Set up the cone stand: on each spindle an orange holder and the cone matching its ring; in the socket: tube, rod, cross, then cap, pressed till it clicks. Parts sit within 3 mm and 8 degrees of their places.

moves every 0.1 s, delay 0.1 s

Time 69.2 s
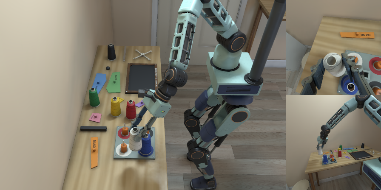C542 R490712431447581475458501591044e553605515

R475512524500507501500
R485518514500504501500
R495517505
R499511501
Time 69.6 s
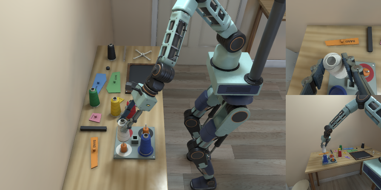C542 R479715442445581481468500595044e550606518

hold
hold
hold
hold
R500502500
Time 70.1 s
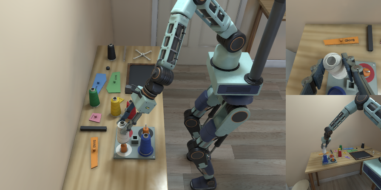C542 R479718442444581481468500595044e549607517

R500504500
R500507500
R500510500
R501516501
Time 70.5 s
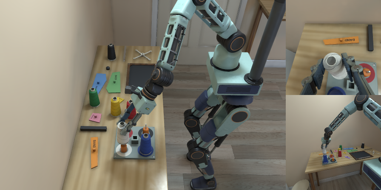C542 R479720442444581481468500595044e549608516

R501521501
R500524500499500501500
R500525500
R500523501500500500500e490513495
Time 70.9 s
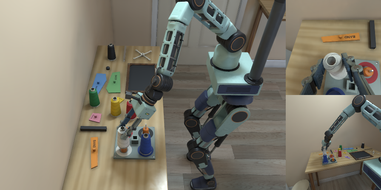C542 R479728442444581481468500595044e546612513

R501519500
R500513500
R501508500
hold
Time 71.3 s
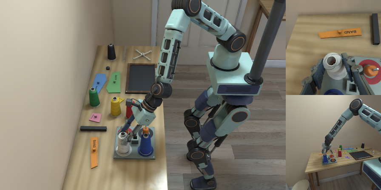C542 R479737442444581481468500595044e543617510

R500501500
hold
hold
R500501500500500500516
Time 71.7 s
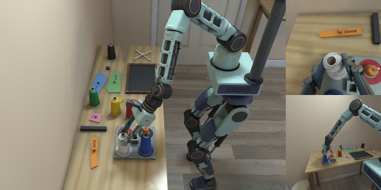C542 R479737442444581481468500595044e543617510

hold
hold
hold
R500498500
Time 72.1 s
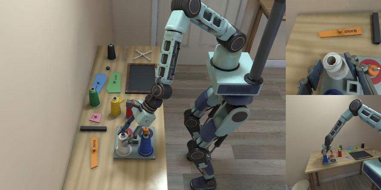C542 R479738442444581481468500595060e543617510

R502489501
R503477503
R504465508
R504460514
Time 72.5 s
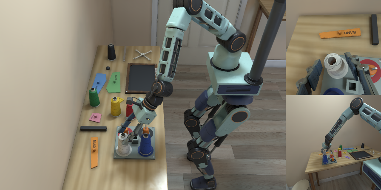C542 R480733443444581481468500595060e545614512

R501466529500502499500
R498475543500504499508
R495484551500506499500
R493491555500508499500
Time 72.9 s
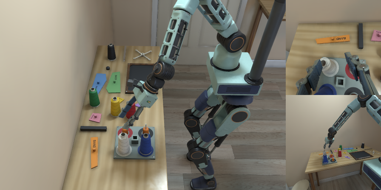C542 R480718455444581482471501596060e554602522

R492497555501509499500
R491499555501509499500
R491501555500509499500e507493519
R491503556500509499500e505495519
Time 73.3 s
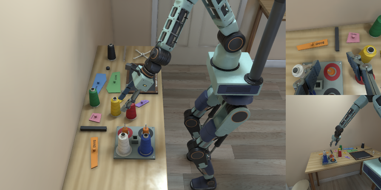C542 R477715478443582489482501598068e560596530

R492503554501508499500e504496516
R491503554501508500500
R491504554500509500500
R491504554500509499500
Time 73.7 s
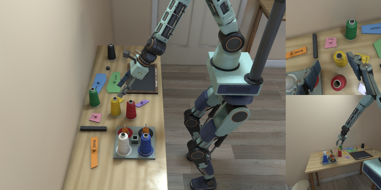C542 R474717503443582496495501600068e562594538

R492503555500508499500
R492503554500508499500
R492504554501509499500
R491504555501509499500
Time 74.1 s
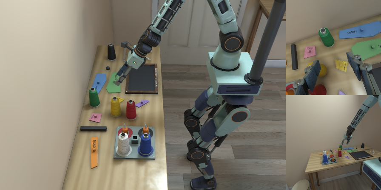C542 R469718530444583504509502600068e562594546

R491503555500509499500
R491503554500508500500
R492504555501508500500
R491503554500509499500
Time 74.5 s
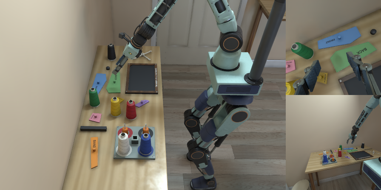C542 R466720551446583510521501598068e561595551

R491502554500509499500
R492503554500508499500
R491503554500508500500
R491503554500509500500
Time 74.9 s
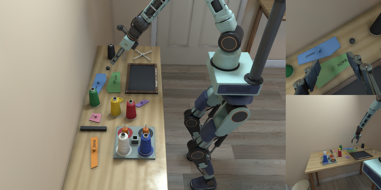C542 R463721575449584517533501594068e559599562

R491503554500509499500
R492503555501508499500
R492503554501507500500
R491503553500507500500
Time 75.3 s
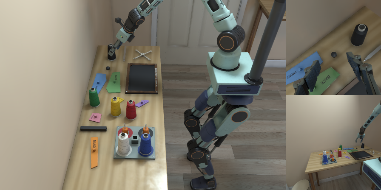C542 R459723602453585524546500589068e557607578

R491502551500505500500
R493502547500503500500
R495502535
R496502523
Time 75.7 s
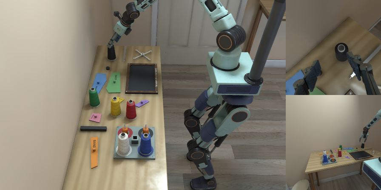C542 R456724621455585527551500586068e557614588

R497500511
hold
R501500500
hold
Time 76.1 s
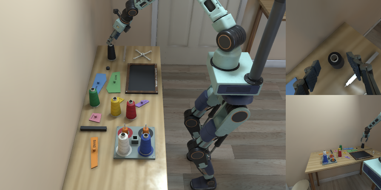C542 R455724628455585527552500586068e558617592

hold
hold
R496512503
R493523505501501500500
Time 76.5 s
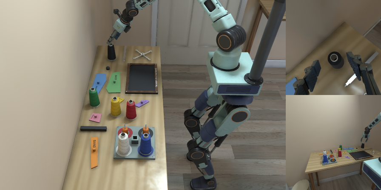C542 R455725628455585527552500586068e558617592

R492529505
R493526504501500501500
R495520504e491514504
R497513503
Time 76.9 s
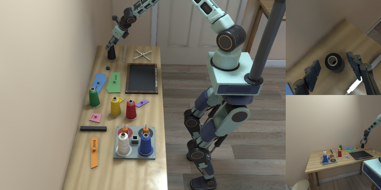C542 R451737630455584528552499585068e551625593

R498509501
R498507500
hold
R500501501
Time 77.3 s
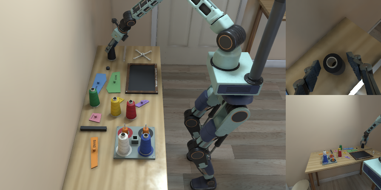C542 R450740630455584528552499585068e549627594

hold
R500500500500500500460
R499500500500500500460
R500500500500500500460
R500500500500500500460
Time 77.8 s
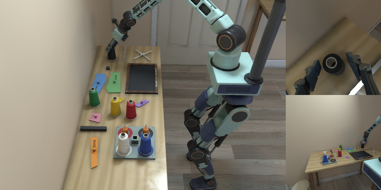C542 R450740631454584528552499585055e549627594

R500500500500500500460
R500500500500500500490
R500500500500500500490
R500500500500500500490
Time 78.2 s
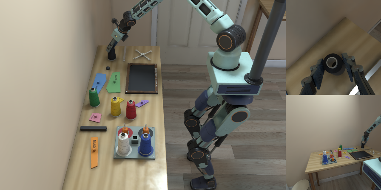C542 R450740631454584528552499585045e549627594

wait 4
R500492500
R500482498
R502470493500499500500
R505462487500498500500
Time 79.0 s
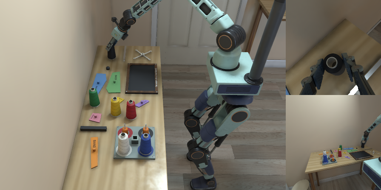C542 R450737630454584528552499585045e551625594

R509461476500497500500
R512465464500495500500
R514473457500493499500
R515479454499492499500
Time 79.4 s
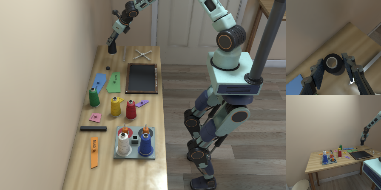C542 R454721620452584526548499588045e558613589

R516485452499492499500
R517489450500492500500
R516493448500491500500
R516495449499491499500
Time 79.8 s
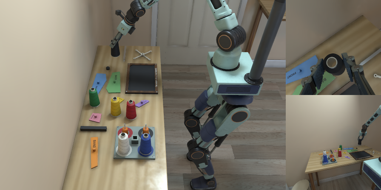C542 R462713596449584520536499593045e566599576

R517496450499492499500
R517497448499492500500
R517497448500492500500
R517497449500491499500
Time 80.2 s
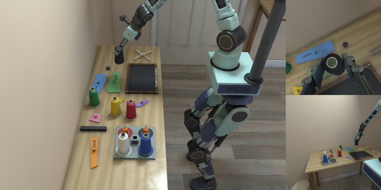C542 R468711577448584514525500597045e570594569

R517497450500491499500
R517497449499492499500
R517497448499492500500
R517497449500492500500
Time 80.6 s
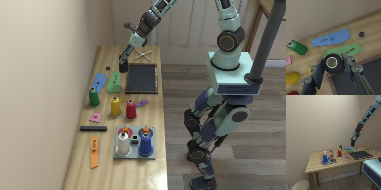C542 R476710552447585506511500599045e575589556

R517497449500491500500
R517497449500491499500
R516497450499492499500
R517497449499492500500
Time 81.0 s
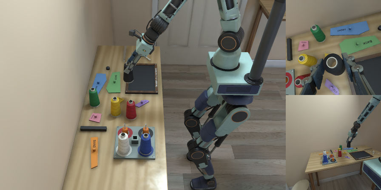C542 R483708529447585500499499600045e579586549

R517497449500491500500
R517496449500491500500
R517497450499492500500
R517497450499492500500
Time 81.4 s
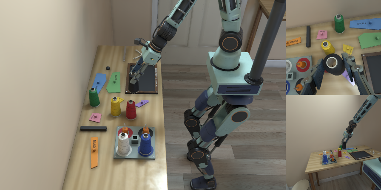C542 R490707509447585494488499599045e581586544

R517498449500491500500
R516499449500491499500
R516502449499492500500e485506492
R516508451499494500500e480508490
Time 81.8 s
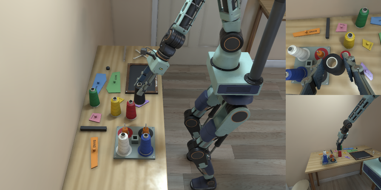C542 R497706487449585487475499597045e579586539

R514516457499496500500
R511523466499497500500
R507523480
R503518493
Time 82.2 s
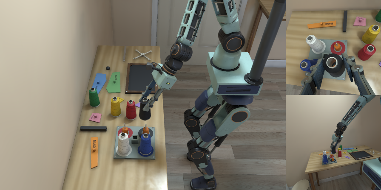C542 R503714467450585483468500595045e567592532

R501510499
hold
hold
hold
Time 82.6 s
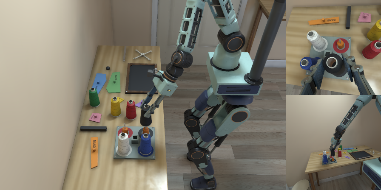C542 R504718466450585483468500595045e565593531

hold
R500503500
R500505499
R500508499
R500510500
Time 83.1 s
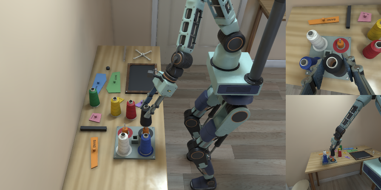C542 R504719466450585483468500595045e563594530

R501515501
R501520500
R500525500500500501500
R500526500
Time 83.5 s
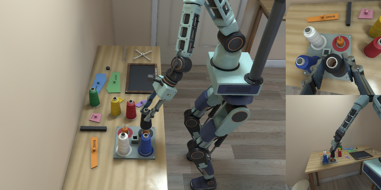C542 R504727466450585483468500595045e556599527

R500523500
R500518500
R500513500
R500509500
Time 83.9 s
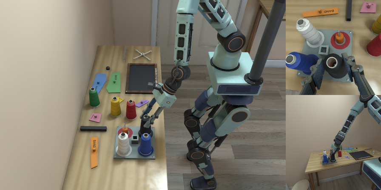C542 R504736466449584483468500595045e550604526

hold
hold
hold
hold
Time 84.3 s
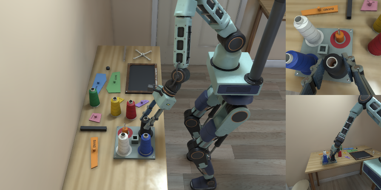C542 R504738466449584483468500595045e548606525

R500501500500500500515
hold
hold
R500500500
hold
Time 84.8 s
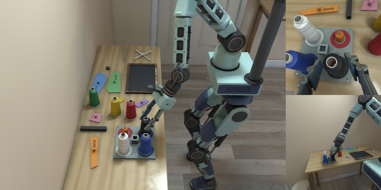C542 R504738466449584483468500595060e548606525

hold
R502495501
R506486503
R510475506
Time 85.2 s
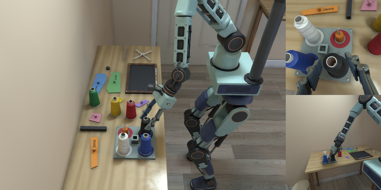C542 R505737467449584483468500595060e549605525

R512467509500501500500
R506468517500503500500
R495476529500505501500
R483487538500507502508
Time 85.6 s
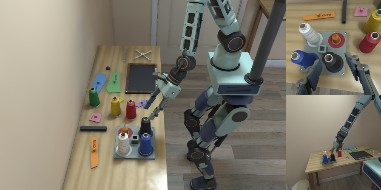C542 R507723475447584485472500596060e566592531

R475498541499508503500
R472504540499507503500e492503517
R473508538500507502500e486506518
R477507530500505502500e487507514
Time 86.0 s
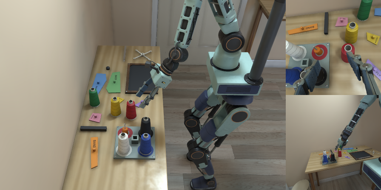C542 R497723490444582489482500598068e565592536

R483506521
R490503512500501501500
R497501505
hold
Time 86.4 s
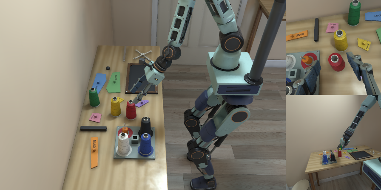C542 R491725499442581491485500599068e561594541

hold
hold
R496512499
R493523499
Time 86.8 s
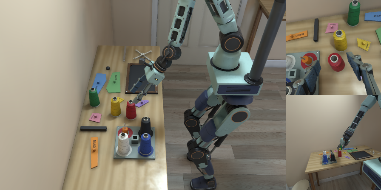C542 R491725498442581491485500599068e561594541

R491528498
R492525498
R494519499
R496513500
